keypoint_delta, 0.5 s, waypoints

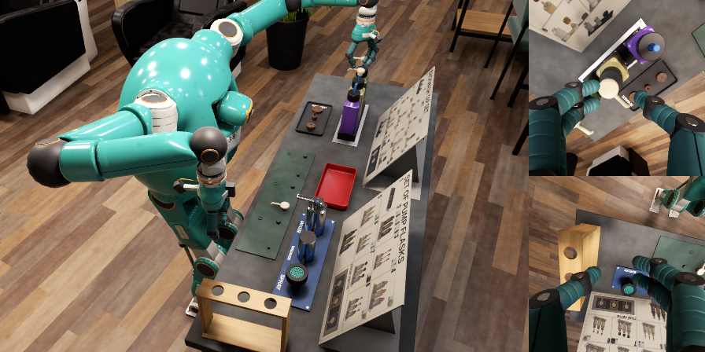R -106 774 658, 0 100 0, 5 0 100, 36, tips 0 -27 145, 12 26 147, -12 26 147. L 343 790 1431, 4 100 -1, -89 3 -45, 39, tips 0 29 145, 12 -27 147, -12 -28 147. Base. Camera 1866, 0 69 73, 100 0 0

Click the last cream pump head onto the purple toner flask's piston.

R500500500500501504500501495t500500500i500500500m500500500 L400545328510500484488500526t500500500i500500500m500500500 B500500500
